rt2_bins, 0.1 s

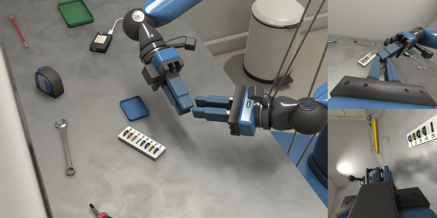R 514 97 110, -13 91 -39, 15 -37 -92, 13. L 487 118 116, 75 -63 -21, -60 -77 21, 18. Camera 844 785 854, -27 -66 -70, -93 37 1

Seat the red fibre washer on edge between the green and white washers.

0 127 129 128 128 128 128 220 128 128 128 128 128 128 211
